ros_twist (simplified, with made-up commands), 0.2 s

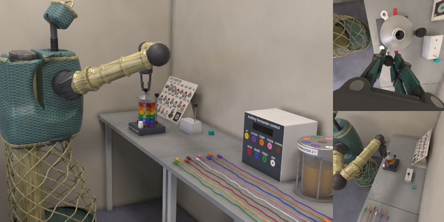R 566 -118 298, 1 -1 -100, 91 -42 1, 22. Base. Camera -618 -2487 780, 48 85 -23, 87 -49 2

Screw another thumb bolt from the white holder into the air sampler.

twist: {linear: {x: -0.004, y: 0.000, z: -0.105}, angular: {x: 0.00, y: 0.00, z: 0.00}}
gripper: {position: 0.015}
cmd_vel: {linear: {x: 0.000, y: 0.000}, angular: {z: 0.00}}
